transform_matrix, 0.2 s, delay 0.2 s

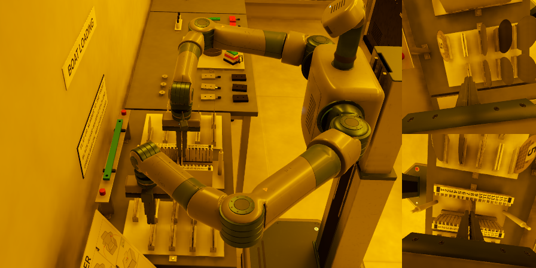R 554 -1 103, 0 0 -100, 100 0 0, 4. L 631 309 103, 0 0 -100, -100 0 0, 0. Base. Camera 476 1219 1191, 1 -77 -63, -100 -2 2
right matrix: -0.002 1.000 0.000 0.554 1.000 0.002 -0.003 -0.001 -0.003 0.000 -1.000 0.103; gripper: 0.004
left matrix: -0.002 -1.000 -0.002 0.631 -1.000 0.002 -0.002 0.309 0.002 0.002 -1.000 0.103; gripper: 0.000
base: 0.000 0.000 0.000

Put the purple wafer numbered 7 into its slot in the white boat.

right matrix: -0.004 1.000 0.001 0.551 1.000 0.004 -0.001 -0.007 -0.001 0.001 -1.000 0.141; gripper: 0.007
left matrix: -0.002 -1.000 0.000 0.625 -1.000 0.002 -0.002 0.295 0.002 0.000 -1.000 0.182
